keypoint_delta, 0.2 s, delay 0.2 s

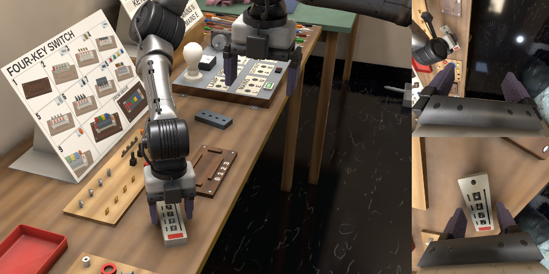R -70 692 825, 0 100 1, 98 0 20, 60. L 93 387 803, 0 100 0, 94 0 -34, 94. Base. Camera 1528, 0 53 85, 100 0 0

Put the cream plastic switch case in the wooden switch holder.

R500514500501500500501500500 L500500500 B500500500
